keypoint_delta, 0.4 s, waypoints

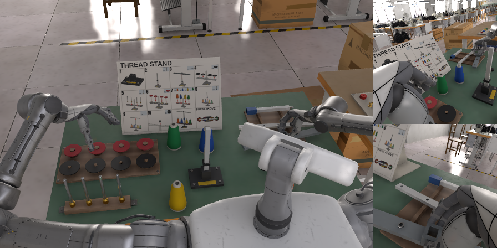R 377 975 1109, -40 91 -12, -28 0 96, 26, tips 15 30 134, 26 72 135, 7 72 135, -11 43 71. L -269 785 899, 47 88 -12, -47 13 -87, 104, tips 9 10 133, 25 -112 135, 6 -113 135, -11 -113 131. Base. Camera 1028, -1 64 77, 100 1 0

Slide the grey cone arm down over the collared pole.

R500491500496501516505501485t502527491i498485496m499486494r500500495 L500500500t500500500i500500500m500500500 B500500500
